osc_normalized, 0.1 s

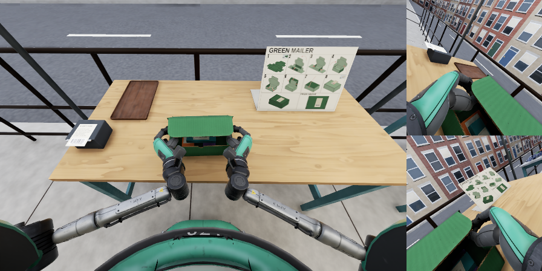R 451 -100 124, 86 39 -33, 46 -87 17, 0, tips 22 41 124, 23 59 126, 9 54 125, -10 43 56, -22 42 51. L 448 110 125, 92 -27 -30, -31 -94 -11, 0, tips 21 -45 123, 24 -63 127, 6 -57 124, -10 -43 56, -22 -42 51. Base. Head 0 49. Camera 113 0 552, 60 0 -80, 0 -100 0

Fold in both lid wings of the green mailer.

[0.000, 0.000, 0.000, 0.000, 0.000, 0.000, 1.00, 0.012, -0.065, 0.037, 0.005, 0.040, 0.015, 0.008, 0.034, 0.017, 0.000, 0.000, 0.000, 0.000, 0.000, 0.000, 0.000, 0.000, 0.000, 0.000, 0.000, 0.000, 1.00, 0.006, 0.056, 0.034, 0.008, -0.049, 0.022, 0.001, -0.022, 0.010, 0.000, 0.000, 0.000, 0.000, 0.000, 0.000, 0.000, 0.000, 0.000, 0.000, 0.000]
